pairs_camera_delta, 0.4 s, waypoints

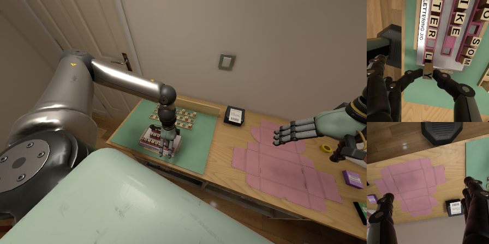R 367 74 367, 0 61 79, -88 -37 28, 126, tips 0 -75 145, 23 74 147, 0 74 147, -23 74 147. L -71 114 675, -2 65 76, 26 -73 63, 13, tips 0 16 144, 23 -82 144, 0 -14 146, -23 -77 145. Base. Head 28 53. Camera 713, 0 -60 -80

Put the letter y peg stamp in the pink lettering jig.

R: position x=+0 y=+0 z=+0 | L: position x=+2 y=+8 z=+0 rotation rx=-0.1 ry=+2.7 rz=+3.6 grip=-13 thumb thumb_x=+0 thumb_y=-8 thumb_z=-3 index index_x=+0 index_y=+0 index_z=+0 middle middle_x=+0 middle_y=+12 middle_z=-5 ring ring_x=+0 ring_y=+0 ring_z=+0 | base forward=+0 left=+0 turn_left=+0.0
